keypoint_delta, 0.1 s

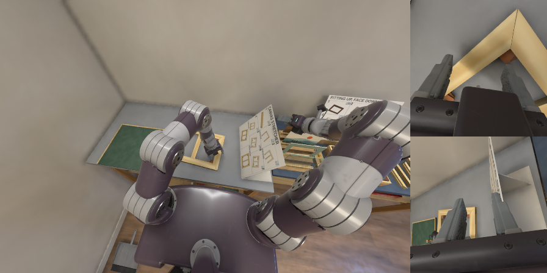R 400 532 456, -28 62 74, 86 50 -9, 40. L 72 817 407, 28 96 1, -90 26 -35, 77. Base. Camera 879, 0 83 56, 100 0 0

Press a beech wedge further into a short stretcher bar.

R500500500 L499502509531498488497490540 B500500500
